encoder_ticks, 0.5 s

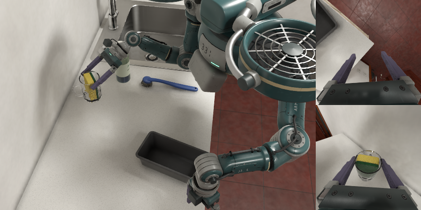R joints 2 -2 41 114 34 -66 140, 401 -360 168, 86 -5 -50, -5 -100 0, 76. L joints 63 48 -63 76 71 -92 23, 397 295 157, 0 0 -100, 0 100 0, 80. Torso joints 746. Camera 779 620 1144, -39 -55 -74, -81 58 0
2068,2021,2519,3348,2432,1297,3644,76,2767,2591,1333,2909,2859,1003,2315,80,746

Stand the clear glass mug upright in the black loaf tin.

2007,2053,2450,3402,2607,1179,3540,66,2767,2591,1333,2909,2859,1003,2315,80,746
